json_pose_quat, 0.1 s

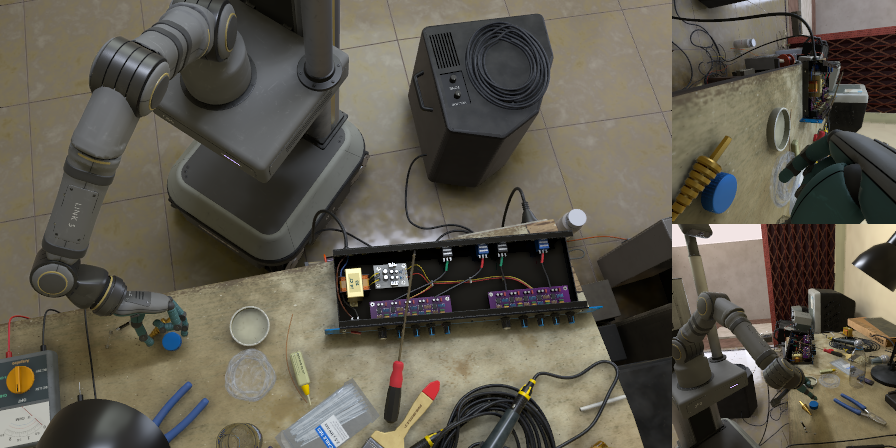R 511 237 747, 41 49 -77, -76 65 0, 30, tips 13 10 104, 13 68 105, 6 36 62. Camera 464 552 1806, -25 -17 -95, -56 83 0
{"arm": {"position": [0.511, 0.237, 0.747], "rotation": [0.307, -0.396, 0.853, 0.143], "gripper": 0.030, "thumb": [0.013, 0.010, 0.104], "index": [0.013, 0.068, 0.105], "middle": [0.006, 0.036, 0.062]}}

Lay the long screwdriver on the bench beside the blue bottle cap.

{"arm": {"position": [0.511, 0.233, 0.746], "rotation": [0.310, -0.396, 0.853, 0.143]}}
